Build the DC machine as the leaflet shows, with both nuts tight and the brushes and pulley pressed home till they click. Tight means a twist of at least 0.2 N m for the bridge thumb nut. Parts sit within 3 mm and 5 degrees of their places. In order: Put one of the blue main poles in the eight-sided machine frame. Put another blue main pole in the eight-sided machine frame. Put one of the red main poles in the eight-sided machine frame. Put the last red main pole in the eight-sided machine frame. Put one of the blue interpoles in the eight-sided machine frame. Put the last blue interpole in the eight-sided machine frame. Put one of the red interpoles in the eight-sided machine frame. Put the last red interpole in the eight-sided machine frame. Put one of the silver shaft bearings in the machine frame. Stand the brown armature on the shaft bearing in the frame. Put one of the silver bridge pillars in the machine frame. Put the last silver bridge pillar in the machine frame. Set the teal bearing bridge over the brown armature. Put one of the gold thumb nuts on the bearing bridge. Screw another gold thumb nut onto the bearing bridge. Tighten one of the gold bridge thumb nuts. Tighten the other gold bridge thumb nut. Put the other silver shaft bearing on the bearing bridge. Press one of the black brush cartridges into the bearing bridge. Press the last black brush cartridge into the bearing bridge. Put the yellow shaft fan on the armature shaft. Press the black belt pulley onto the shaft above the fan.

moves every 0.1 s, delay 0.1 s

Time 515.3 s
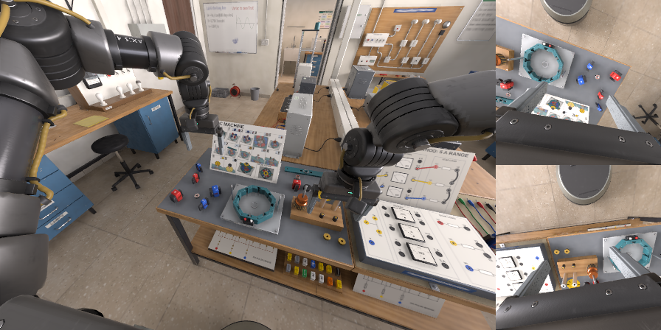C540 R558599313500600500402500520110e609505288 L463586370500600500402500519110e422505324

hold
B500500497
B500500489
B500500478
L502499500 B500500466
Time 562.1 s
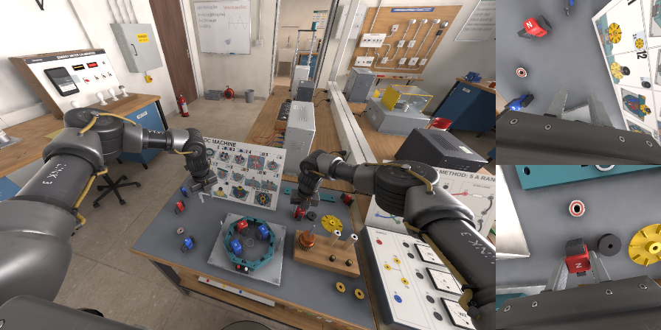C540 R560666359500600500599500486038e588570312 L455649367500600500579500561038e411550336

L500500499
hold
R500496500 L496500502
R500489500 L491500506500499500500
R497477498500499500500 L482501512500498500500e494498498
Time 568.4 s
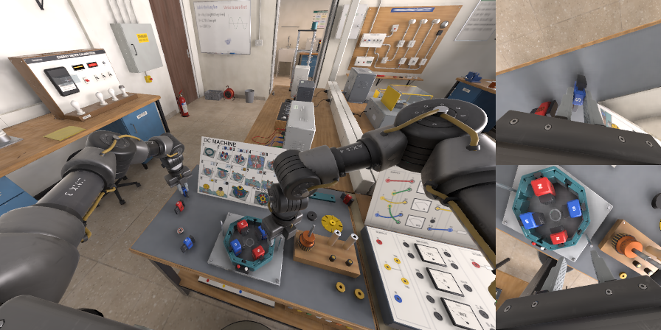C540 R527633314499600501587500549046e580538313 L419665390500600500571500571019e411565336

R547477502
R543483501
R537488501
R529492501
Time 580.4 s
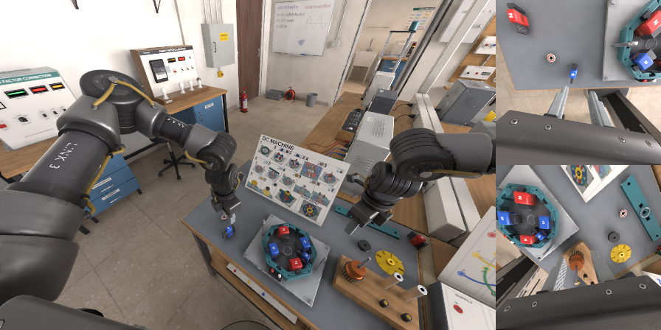C540 R584623317500600500587500549046e631531285 L483635334501600500564500423038e431532337

L495511510
L494520510
L496528507
L498535503
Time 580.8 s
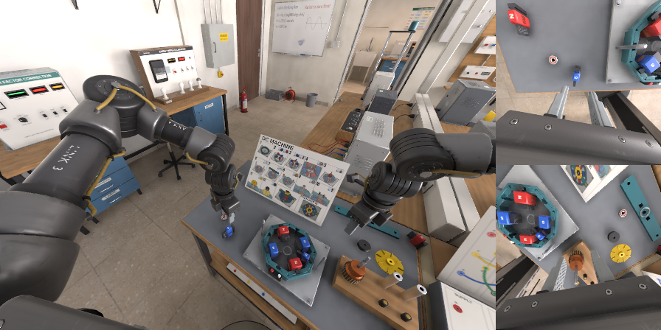C540 R584623317500600500587500549046e631531285 L482639336500600500564500423038e430536338

L500537501
L500531500
L500522500
L500512500
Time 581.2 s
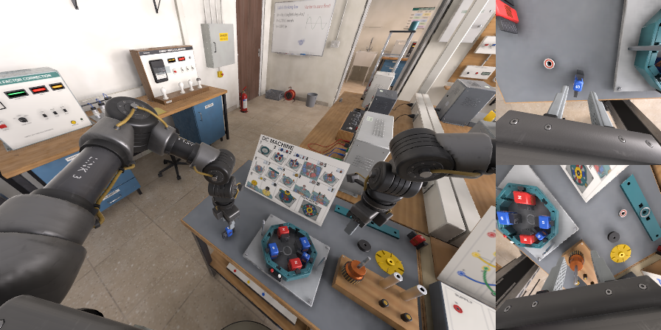C540 R584623317500600500587500549046e631531285 L481653337500600500564500423038e432547340

hold
hold
L500500499500499501500
hold
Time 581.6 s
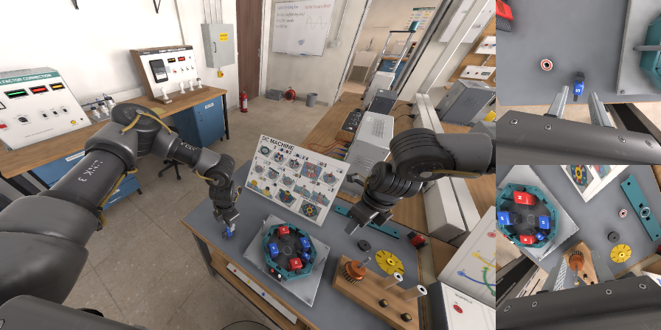C540 R584623317500600500587500549046e631531285 L481656337500600500564500423038e432550340

L500500500500500500500
L500502500
L499507499
L499513498
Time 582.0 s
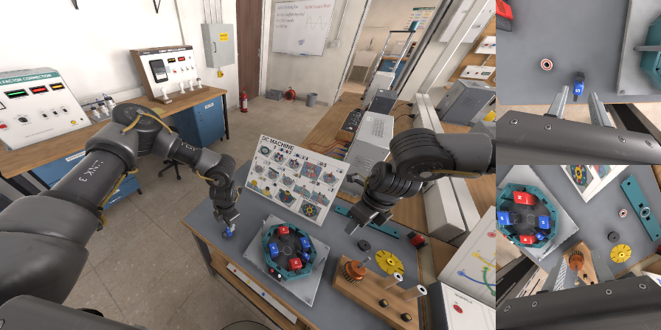C540 R584623317500600500587500549046e631531285 L481657337500600500564500423038e433551340

L499516499e498517501
L499516500e497520500
L499514500
L500510500
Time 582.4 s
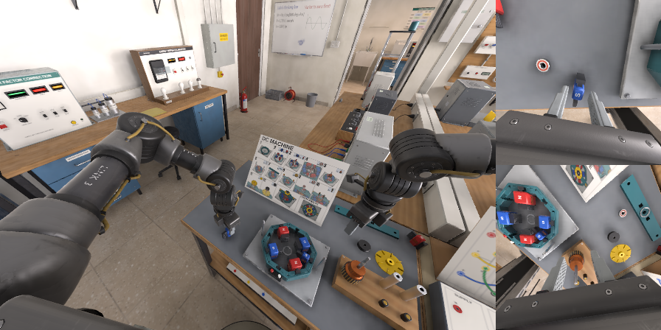C540 R584623317500600500587500549046e631531285 L481663337500600500564500423038e432556340

hold
hold
hold
L500500500500499500463
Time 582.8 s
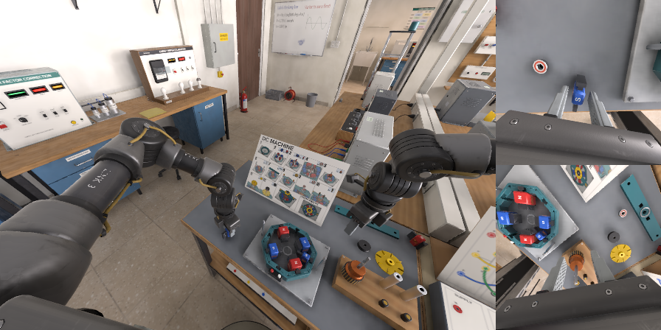C540 R584623317500600500587500549046e631531285 L481665337500600500564500423038e432559340

hold
L500500500500500500500
hold
hold
hold
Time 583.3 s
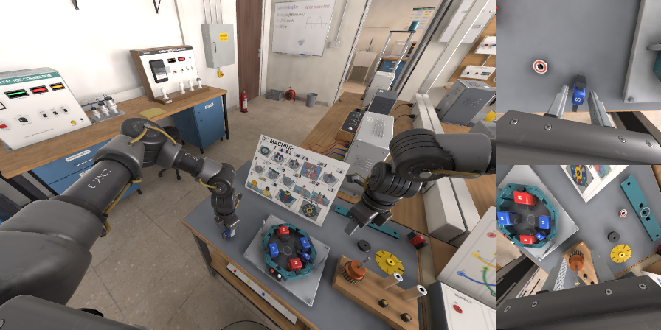C540 R584623317500600500587500549046e631531285 L481665337500600500565500424038e432559340

hold
hold
hold
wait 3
R508502501500501500492 L500492500500498500500
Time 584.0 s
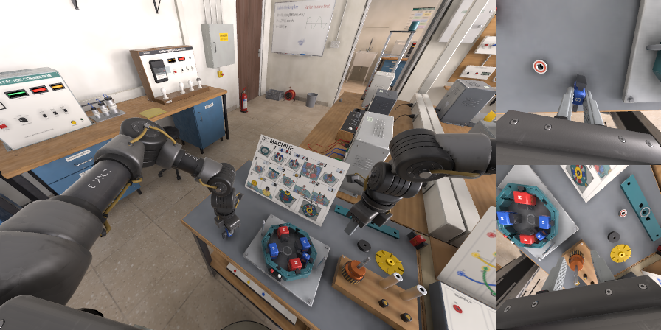C540 R584623317500600500587500549046e631531285 L481665337500600500565500424019e432559340

R517505502 L501483499500495500500
R531510503500502500500 L507470498500488500500
R541513504500503500500 L514461497500481500500
R548516504500504500500 L524458495500474500500
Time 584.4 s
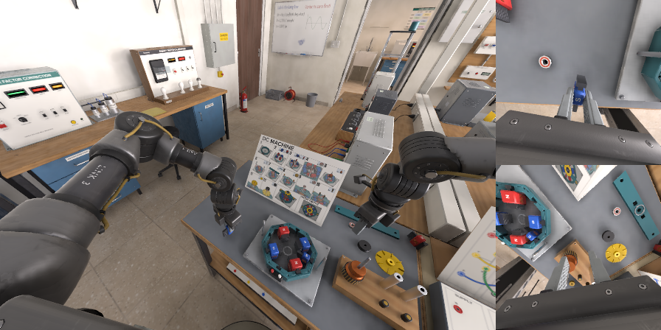C540 R593626318500600500588500547038e635533282 L483657336500600500573500432019e432555340

R551517505500505500500 L532460493500470500500
R553517506500506500500 L537462492500467500500
R553517507501506500500e514509482 L539462493500464500500
R552517506501506499500 L539463492500462500500e535477494
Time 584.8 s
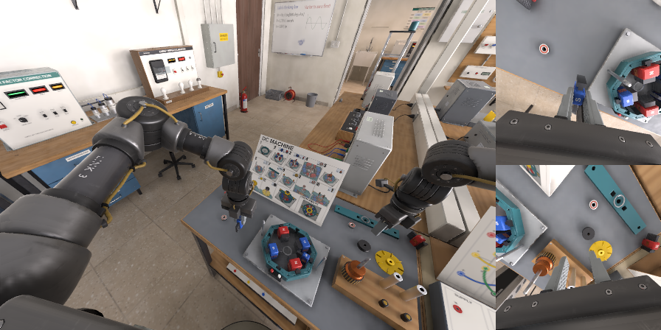C540 R614633320499600500592501540038e643539274 L495641334500600500595500469019e439545340

R552516506500506499500 L539465492500460500500e537470491
R552516506500507499500 L541473491500460500500e539476490
R553516506501507500500 L542483491500461500500e539491491
R552517506501507500500 L540500492500462500500e539501491
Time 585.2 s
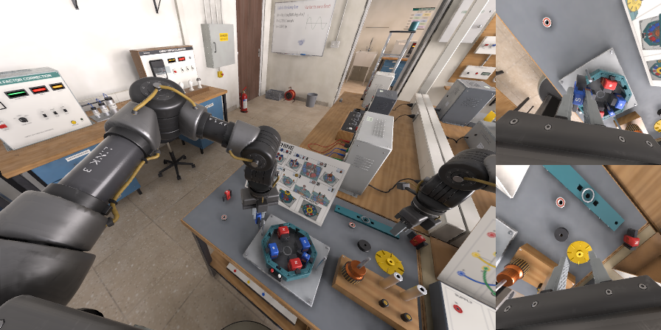C540 R638641323499600500595501531038e647544269 L514628330500600501595500531019e458535336

R552517507500506499500e501520501 L535515494500464500500e536507492
R552517507500506499500 L525526495500467499500e528519495
R551517506500506499500 L515530497500471499500e517527499
R547517507501504499500e491522516 L507532499500476499500e508530501
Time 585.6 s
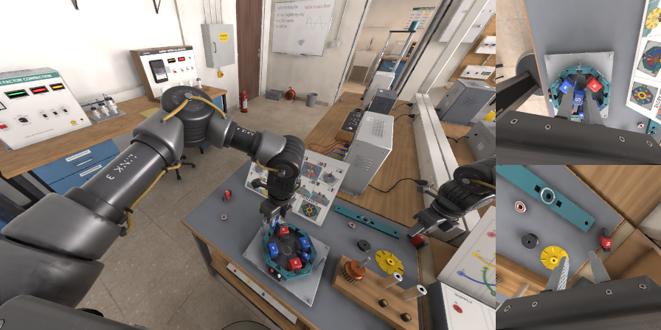C540 R657647325499600500597501523038e646550270 L524635328500600500574500567019e468539334

R540518507501503499500e487527520 L502532499500481500500e505527500
R527519504500503500500 L500527499500489500500e503522501
R513517502 L500520500e503515500
R504511501 L500511499
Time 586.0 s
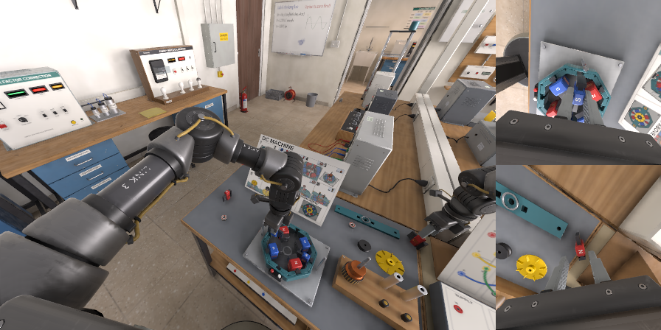C540 R672654326499600500598501519038e642559277 L526647328500600500557500582019e472549334

hold
R499500500 L499499499
hold
hold
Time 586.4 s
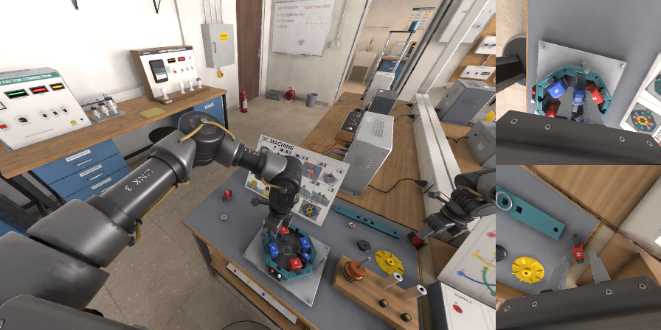C540 R672656327499600500598501519038e640562279 L526649328500600500557500582019e472552334

L500503500
L500506500
L500507499
L500506499
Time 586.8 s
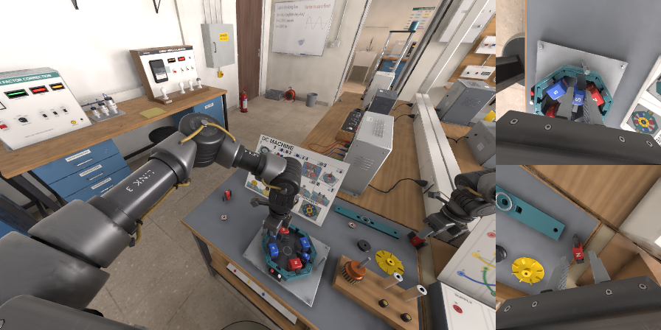C540 R672657327500600500598500518038e640562279 L526651328500600500557500582019e472553334

L500505500
L500505500
L500508500
L499512500
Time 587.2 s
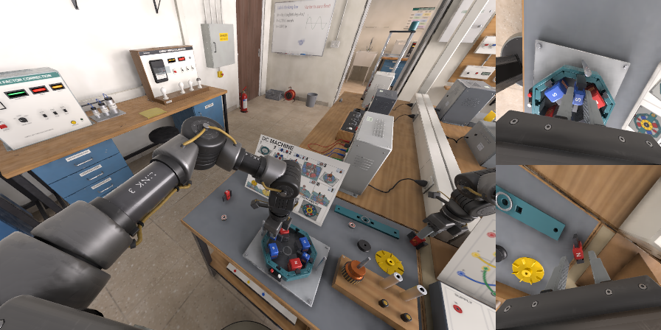C540 R672657327500600500598500518038e640562279 L526653328500600500557500582019e473555334

L499516500
L500517500
L500514500
L500509500
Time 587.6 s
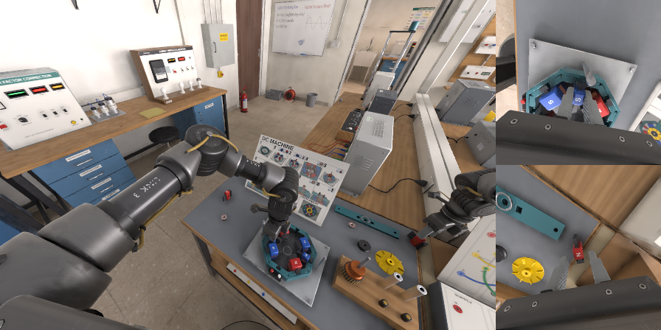C540 R672656327500600500598500518038e640562279 L526660328500600500557500582019e474560333

hold
hold
hold
L500501500500500500510
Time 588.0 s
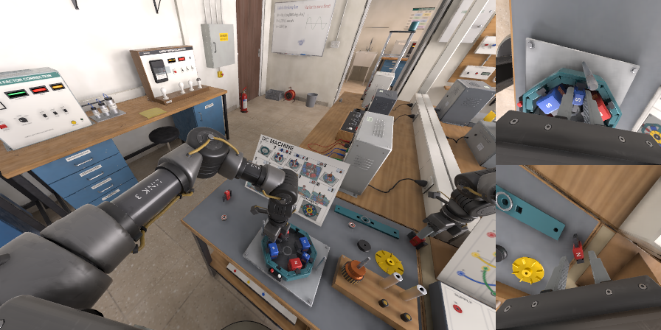C540 R672656327500600500598500518038e640562279 L526662328500600500557500582019e474562333

L500501500500500500506
hold
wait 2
L499500499
hold
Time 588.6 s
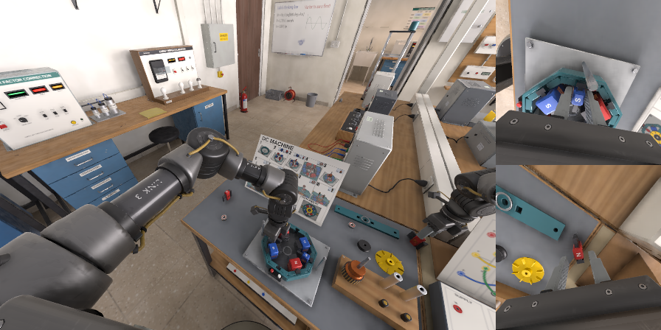C540 R672657327500600500598500518038e640562279 L526662328500600500557500582025e474562333

hold
hold
R500505500500501499500 L500492500
R500510500 L500484500
R499515499 L500475500
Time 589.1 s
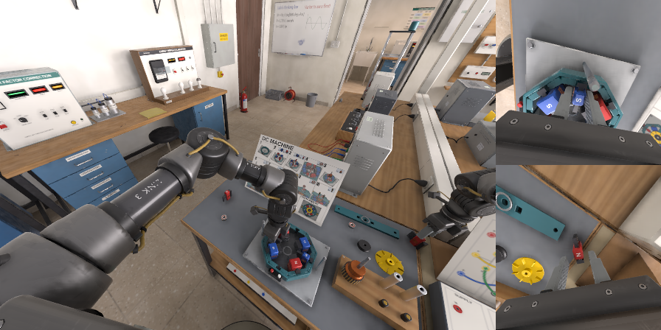C540 R672657327500600500598500518038e640563279 L526661328500600500557500582025e474561333

R500516500501501500500 L499469501500499500500e496475502
R500515500 L497461503500495500500e493469502
R500512500500500500462 L495455506500490500513
L491462510500486500500
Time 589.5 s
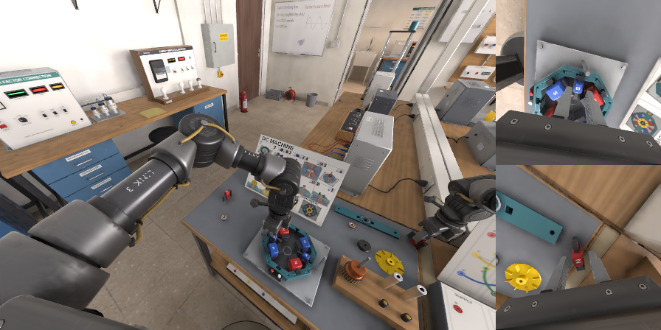C540 R672663327500600500599500517038e639567280 L526648328500600501555499584025e472552334

R499501500 L485473516500483500500
L478485524499479500500e477483505
L473493531499475500500e476487505
L469502536500473500500e471498507
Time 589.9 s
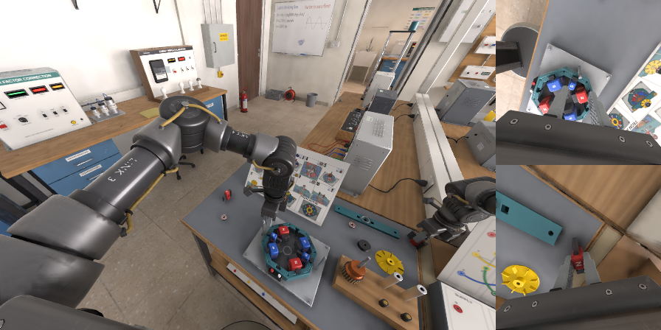C540 R672665327500600500599500517019e638568281 L520636335500600501534499594038e464543336

L467508536500472500500e472507507
L469510534500474500500e475510506
L474509528500477500500
L481508521500482500500
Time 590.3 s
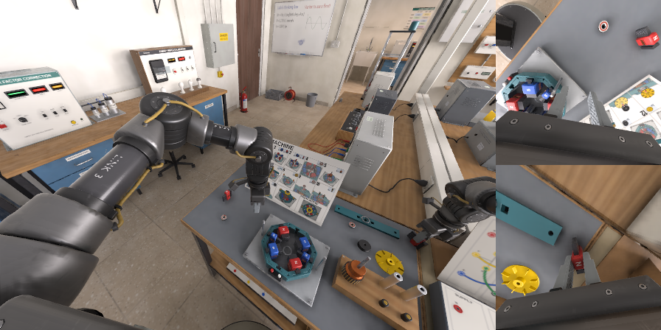C540 R672665327500600500599500517018e638568280 L508638349500600500495500600038e453544338

R500500500 L487505515500488500500
L493503508500494500500
hold
hold
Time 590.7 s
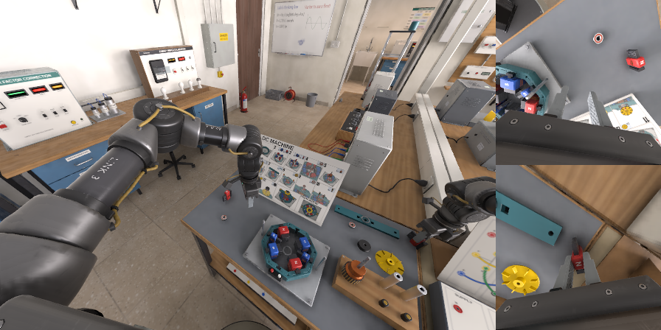C540 R672665327500600500599500517018e638569281 L502641356500600500476500597038e448547339

hold
hold
R500492500 L495501505500497500500
R498483500500498500500 L490504511500493500500
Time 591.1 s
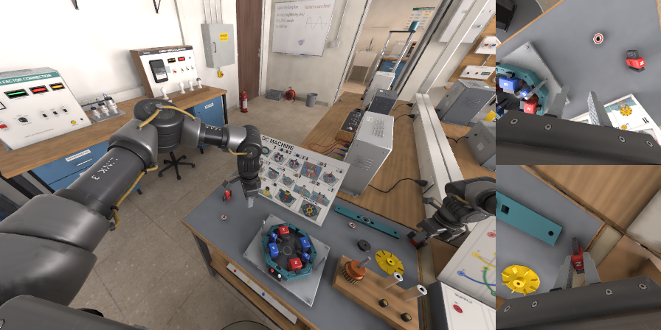C540 R672665327500600500599500517018e638569281 L502641356500600500476500597038e448547339

R491474501500494500500 L482507520500488500500
R481472501500490500500 L475509527500483500500
R468476500500487500500 L470511532500479500500
R456484501500483500500 L468513534501477500500
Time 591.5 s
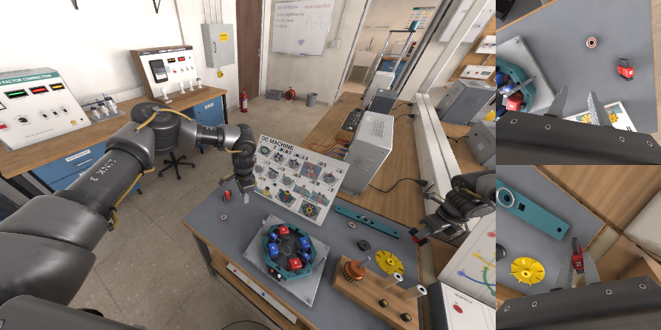C540 R668657327501600500597499525018e641561277 L495643363500600500461500592038e444549340

R449489502500479500500 L467513536501476500500
R447491502500476501500 L469513536500477500500
R445491502500473501500 L471515533500478500500
R445492502499471500500 L475517528501481500500
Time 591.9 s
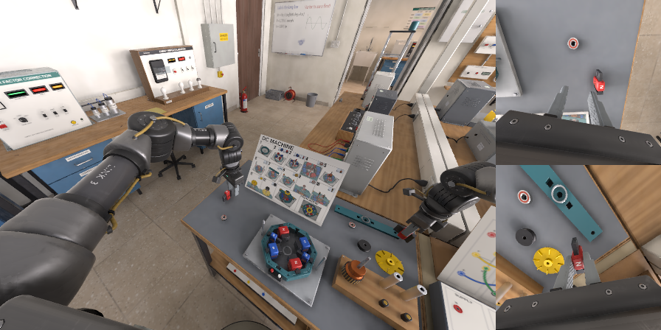C540 R650651328501600501586499551018e645554273 L482649378500600499434500575038e440555340

R445492502499469500500 L484517518501485500500
R446491502500468500500e488488515 L492515509501490500500
R446491502500467501500e487487516 L498509503
R446492502499466500500
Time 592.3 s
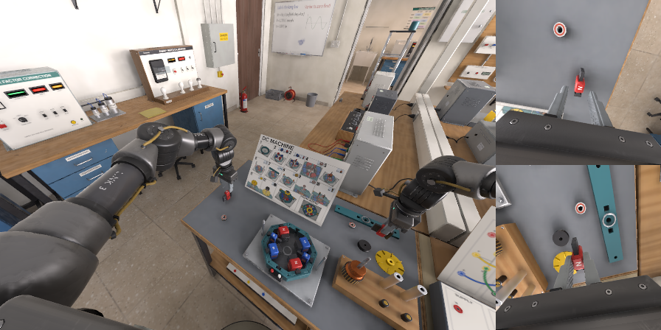C540 R627648329501600501557499582018e642550277 L475655386500600500419500558038e442562340

R446492502499465500500
R446491502500464500500
R446491502500465500500
R446491502500466500500
